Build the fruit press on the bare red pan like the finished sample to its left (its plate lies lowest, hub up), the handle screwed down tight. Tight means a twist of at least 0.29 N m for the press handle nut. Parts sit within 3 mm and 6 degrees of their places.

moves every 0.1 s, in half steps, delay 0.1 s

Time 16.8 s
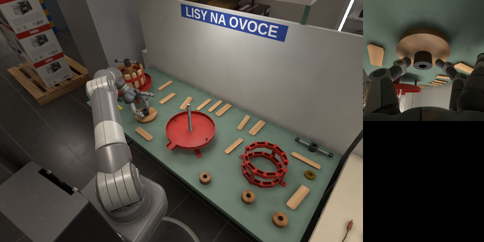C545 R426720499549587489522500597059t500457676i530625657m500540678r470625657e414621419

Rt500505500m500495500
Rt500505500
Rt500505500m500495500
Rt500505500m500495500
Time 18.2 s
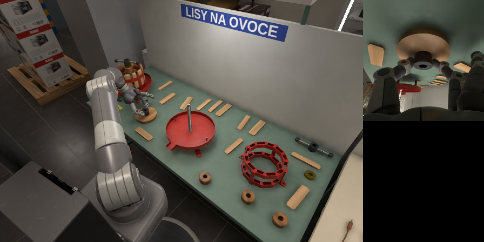C545 R426720499549587489522500597038t500467676i530614665m500529678r470614665e414621418

R521440483i500492505r500492505
R537434473500504500500i500492505r500492505
R551430464500506500500i500492505r500492505
R557430461500508500500i500493504r500493504
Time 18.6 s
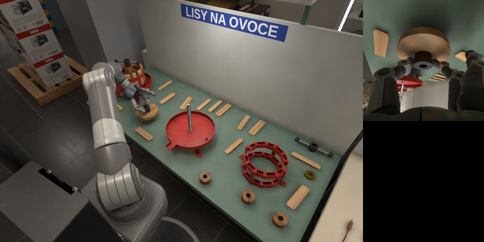C545 R431709496548587488524500597038t500467676i530605671m500529678r470605671e417609415

R556430458498508499500
R556430458498506499500
R558430459498506499500
R556430458497508500500
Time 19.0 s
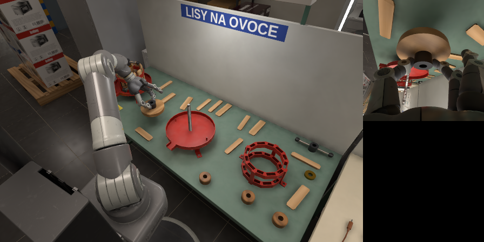C545 R444694487548587486529499596038t500467676i530598675m500529678r470598675e422592408

R555430459499508502500
R558430459500508500500
R558430459498506499500
R556430458498506499500
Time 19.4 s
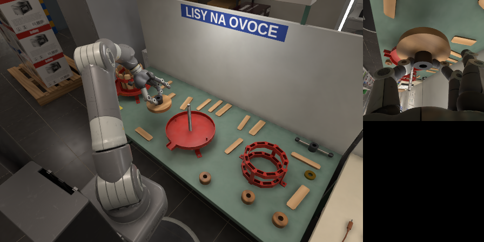C545 R457679477547587484534500594038t500467676i530598675m500529678r470598675e429578398

R555430459498508499500
R558430459498508499500
R558432459498508499500
R558432459498506499500
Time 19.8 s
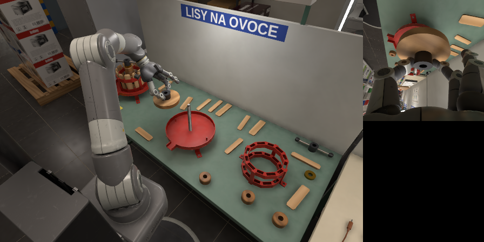C545 R469664468546587481539500592038t500467676i530598675m500529678r470598675e434569389

R558438459500506500500
R560452456500506500500
R567474451498508499500
R572496450498508499500
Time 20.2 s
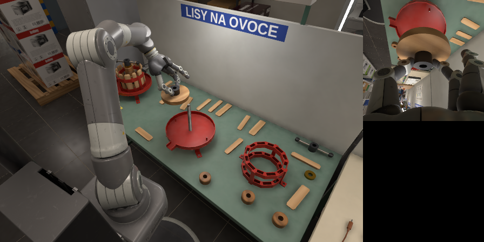C545 R482652458545587479543500590038t500467676i530598675m500529678r470598675e439562379

R563512456498506499500
R542520469
R520518485500502500500
R505508494
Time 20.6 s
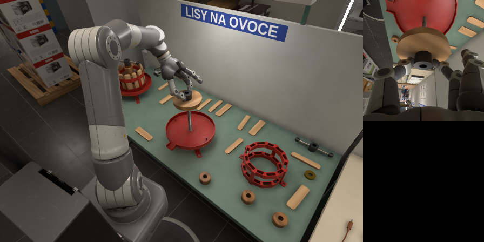C545 R496654449544587477547500589038t500467676i530598675m500529678r470598675e443559375

hold
hold
hold
R499502502
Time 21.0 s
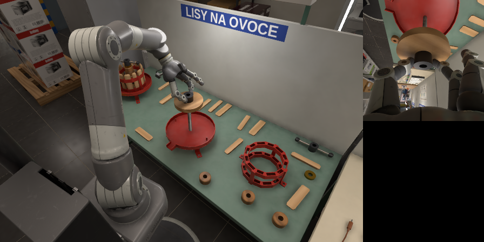C545 R497655448544587476547500588038t500467676i530598675m500529678r470598675e443559375

R499508502
R499514502
R500520500501498498500
R498528499
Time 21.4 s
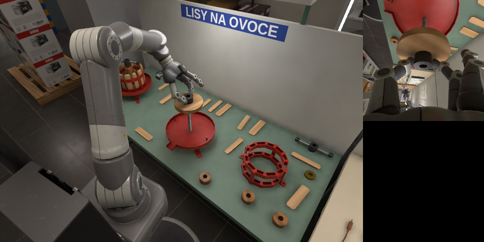C545 R496658449544587476547500588038t500467676i530598675m500529678r470598675e443560376

R498536499
R500550500
R500564500
R500568500
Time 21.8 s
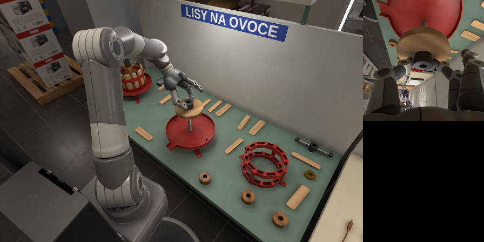C545 R496669448545586477547500589038t500467676i530598675m500529678r470598675e443561379

R498568499
R498568499
R498568499
R498570499
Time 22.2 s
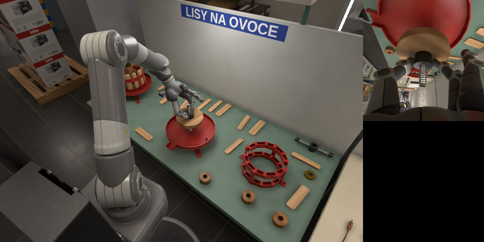C545 R496685448545586477547500588038t500467676i530598675m500529678r470598675e443566387

R500568500
R500560500
R500550500
R498534499
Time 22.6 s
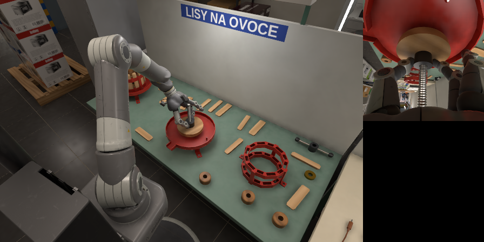C545 R496700449545586477547500588038t500467676i530598675m500529678r470598675e444573394

R498520499
hold
hold
hold
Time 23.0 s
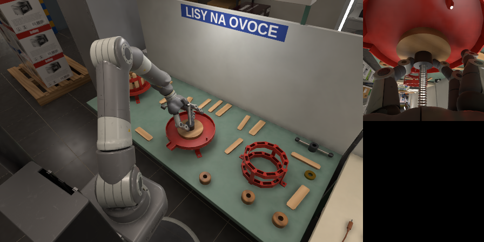C545 R496704448545586477546499589038t500467676i530598675m500529678r470598675e444575397

R501500498t500513496i500499500m500479493r500499500
Rt500505499m500493498
Rt500499500i500501500m500501500r500501500
R500500500t500498500i500501500m500502500r500501500
Rt500497500m500503500
Rt500496500m500503500
Rt500488500i500512492m500511500r500512492
Rt500491500i500519488r500519488
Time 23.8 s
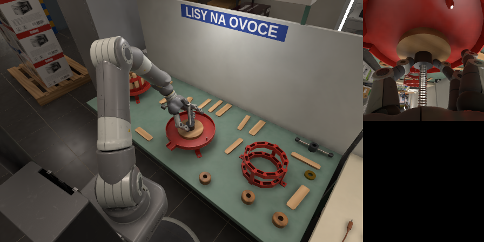C545 R496704448545586477546499589045t500464676i530599675m500533678r470599675e444575397

Ri500520487m500507500r500520487
Ri500515489r500515489
Ri500508493r500508493
Ri500504496r500504496
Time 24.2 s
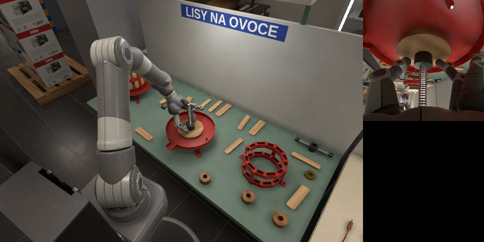C545 R496704448545586477546499589063t500456676i530620662m500542678r470620662e444575397

Ri500505496r500505496
Ri500503497r500503497
hold
R500496500t500497500i500505496m500504500r500505496
R502478497500502500500i500503497r500503497
R509456492t500497500
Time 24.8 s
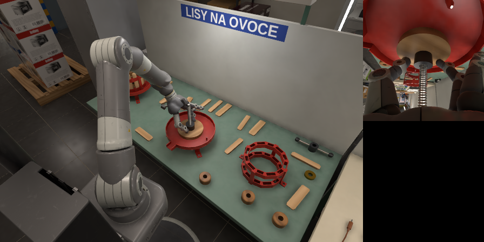C545 R496703448545586477547499589066t500455676i530621661m500543678r470621661e444575397

R529434477500508503500i500505496r500505496
R548420459502514504500i500503497r500503497
R559418445502516504500
R558426436502516504500i500505496r500505496
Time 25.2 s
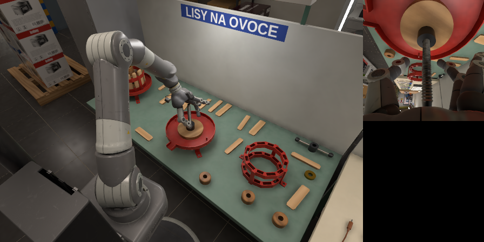C545 R502690443542587476551499586069t500453676i530621660m500545678r470621660e446568388

R551442426500518503500i500503497r500503497
R544458415500518503500
R537478402502516504500i500505496r500505496
R529494395502516504500i500503497r500503497
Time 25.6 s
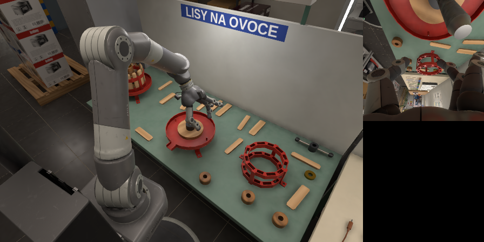C545 R514677424535589472563499578069t500453676i530619662m500546678r470619662e451559374

R522514398500518503500
R513532406500518503500i500505496r500505496
R502554417502516501500i500505496r500503497
R493570428503516502500
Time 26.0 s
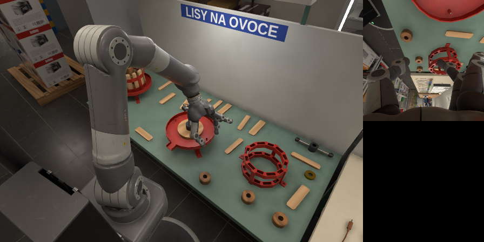C545 R518681402529591469573500569070t500453676i530620661m500546678r470620661e453554364

R486586440503516502500i500503497r500505496
R482598445503516502500i500502498r500505496
R478598450503516502500
R480590454503514502500r500504496
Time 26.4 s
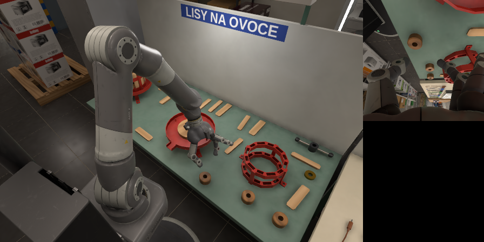C545 R515702388524592468581500559070t500453676i530624657m500546678r470622659e456557369

R486568466503510502500r500502498
R490542480503506502500
R496518489
hold
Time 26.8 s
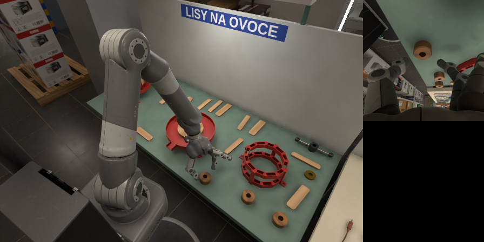C545 R512715382520592468585500553070t500453676i530625657m500546678r470625657e460563379

hold
hold
R500514500
R500528500500502500500
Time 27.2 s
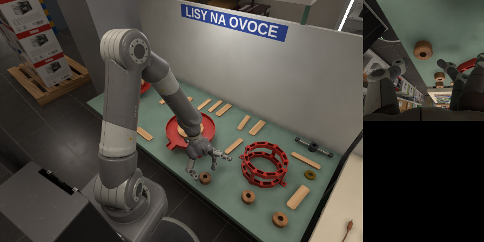C545 R512715382520593468585500553070t500453676i530625657m500546678r470625657e461563379

R500534500
R500534500
R501528498
R500520500
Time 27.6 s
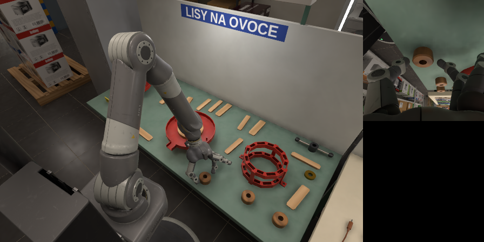C545 R512723382520593468585500553070t500453676i530625657m500546678r470625657e463568385

hold
R500502500
hold
hold
Rt500505500m500495500
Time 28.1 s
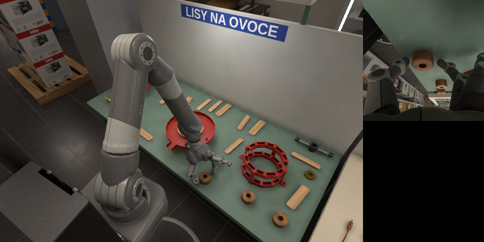C545 R512725382520593468585500553070t500453676i530625657m500546678r470625657e463569387

hold
Rt500505500m500495500
Rt500505500m500495500
Rt500505500m500495500
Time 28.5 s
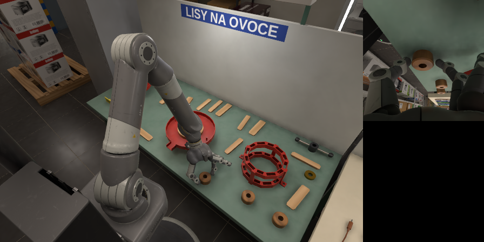C545 R512725382520593468585500553061t500457676i530625657m500541678r470625657e463569387

Rt500505500m500495500
Rt500505500m500495500
Rt500501500m500499500
Rt500503500i500499501m500495499r500499501
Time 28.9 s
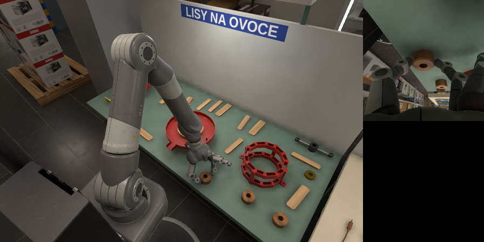C545 R512725382520593468585500553053t500461676i530625657m500537679r470625657e463569387

Rt500506498i500494505m500489497r500494505
Rt500509498i500493506m500485496r500493506
Ri500493506r500492506
R500494500t500509498i500492506m500486497r500492506
R500486500i500492506r500492506
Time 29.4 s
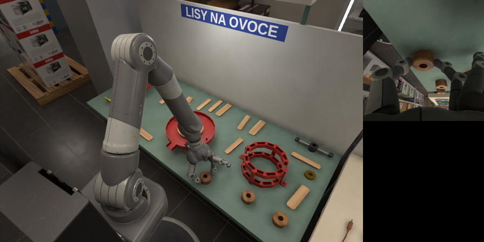C545 R512725382520593468585500553050t500462676i530619662m500535678r470618662e463569387

R499472504500498500500i500492506r500492505
R497456510500496500500i500492505r500492505
R492440529500492500500i500492505r500492505
R486426553500488500500r500492505
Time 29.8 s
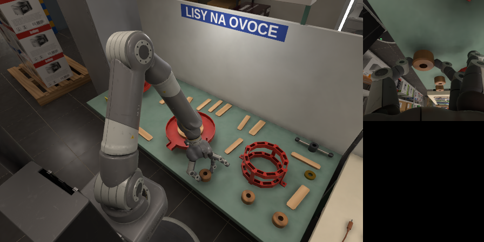C545 R512718383520593469584500554050t500462676i530609669m500535678r470608669e461565382

R484418569500484500500i500494503r500492505
R483416573499482502500
R483416573499482502500
R482416575498482499500i500496502
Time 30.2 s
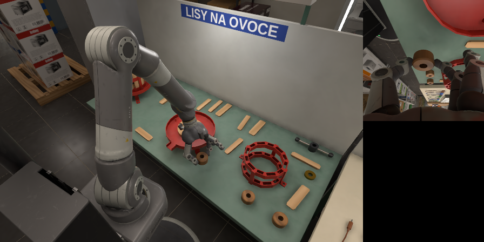C545 R508701397524593472577500563050t500462676i530601674m500535678r470599675e455557371

R482414575498482499500
R482414575500482500500i500496502
R485416574499482502500
R485416574499482502500
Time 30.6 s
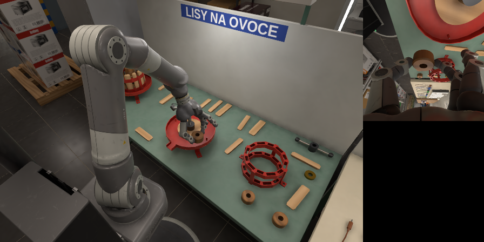C545 R505682413528593475568499574050t500462676i530597675m500535678r470598675e450554363

R481416576500482500500
R481418576498482499500
R481434582498482499500
R480458594500482500500
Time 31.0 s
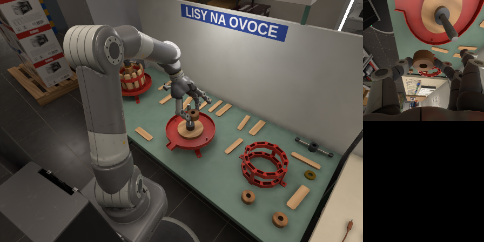C545 R501663430531593479557500582050t500462676i530596676m500535678r470598675e449553362

R482486585500486500500
R488510557500490500500
R493516528
R498508509
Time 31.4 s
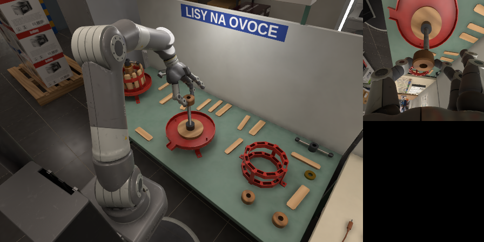C545 R497658447533593482548501588050t500462676i530596676m500535678r470598675e448557372

hold
hold
hold
hold
R500504500
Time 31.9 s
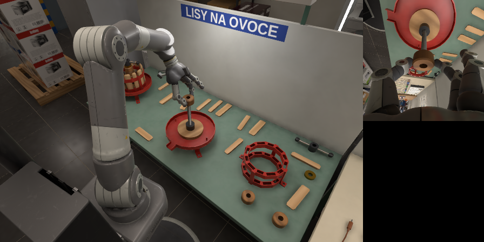C545 R497659448533593482547500588050t500462676i530596676m500535678r470598675e448558373

R500510500
R500516500
R500520500
R500524500
